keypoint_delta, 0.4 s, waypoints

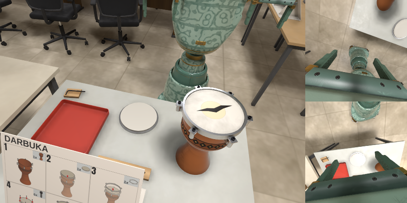R 46 324 808, 0 100 0, 99 0 -15, 110. L 431 287 702, 0 100 0, -99 0 15, 110. Base. Camera 732, 4 72 69, 100 -5 0

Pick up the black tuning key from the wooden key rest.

R500500500 L500500500 B535482494
